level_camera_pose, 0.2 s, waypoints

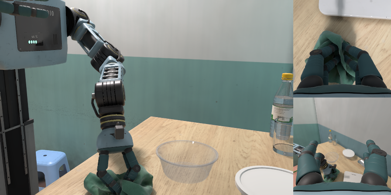R -170 -68 446, 93 7 36, 37 -11 -92, 112, tips 19 -66 131, 19 66 131, -19 66 131, -19 -66 131. L -59 328 533, 13 87 -47, -96 0 -27, 0, tips 19 3 130, 19 -12 130, -19 -9 131, -19 8 131. Camera 352, 0 22 98, 100 -1 0
R457483361593507536537489408112t500500500i500500500m500500500r500500500 L485582383513587453404500473000t500500500i500500500m500500500r500500500

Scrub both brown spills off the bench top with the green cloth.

R458483361593507536537489408112 L486583398513587453404500473000t499478485i500534477m500535475r500465474
